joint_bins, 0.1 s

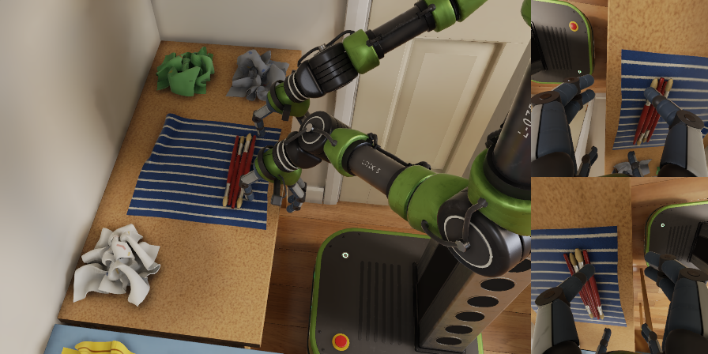R joints -25 -23 90 -42 -28 -124, 349 -144 803, 14 0 -99, -99 0 -14, 70, tips 0 -44 146, 12 43 146, -12 43 147. L joints -49 -13 83 -51 -46 -102, 349 29 803, 14 1 -99, 99 0 14, 70, tips 0 44 146, 12 -43 147, -12 -43 147. Torso joints 803. Base. Camera 257 586 1697, 10 -56 -82, -99 -14 -3

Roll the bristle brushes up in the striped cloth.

130 131 126 131 128 124 141 128 128 128 128 128 128 128 128 128 131 130 126 129 130 125 142 128 128 128 128 128 128 128 128 128 128 122 128 128
